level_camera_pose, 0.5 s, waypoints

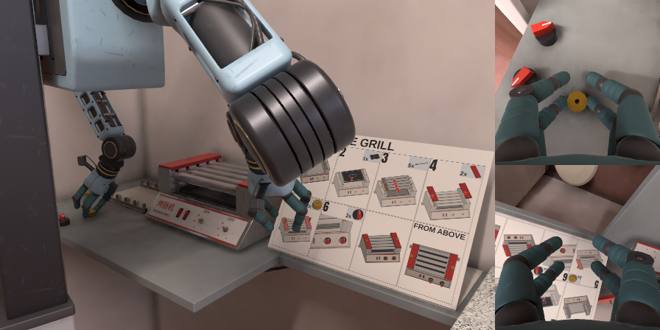R 68 303 788, 28 89 37, -92 13 38, 36, tips 19 -26 131, 19 26 131, -19 26 131, -19 -26 131. L -461 418 1188, -54 82 20, 35 0 94, 18, tips 18 17 131, 19 -17 131, -19 -20 132, -19 20 132. Base. Camera 445, 0 24 97, 100 1 0
R517576447528589537408513538036t500500500i500500500m500500500r500500500 L385604547446582520535500594018t500500500i500500500m500500500r500500500 B500500500

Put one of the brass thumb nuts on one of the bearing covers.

L387596546449584519524493597018t500500499i500499500m500507498r500494498
